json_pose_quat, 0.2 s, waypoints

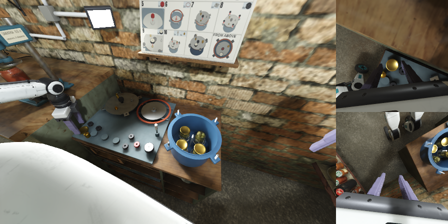R 421 -291 287, 0 0 -100, 51 86 0, 50. L 274 643 56, -8 9 -99, 78 63 0, 67. Base. Head 25 46. Camera 143 34 565, 63 29 -72, 42 -91 0
{"right": {"position": [0.421, -0.291, 0.287], "rotation": [0.001, 0.264, 0.965, 0.000], "gripper": 0.050}, "left": {"position": [0.274, 0.643, 0.056], "rotation": [0.054, -0.431, -0.900, -0.024], "gripper": 0.067}, "base": [0.000, 0.000, 0.000], "head": [0.436, 0.805]}

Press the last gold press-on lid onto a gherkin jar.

{"left": {"position": [0.275, 0.643, 0.053], "rotation": [0.054, -0.431, -0.900, -0.027]}}
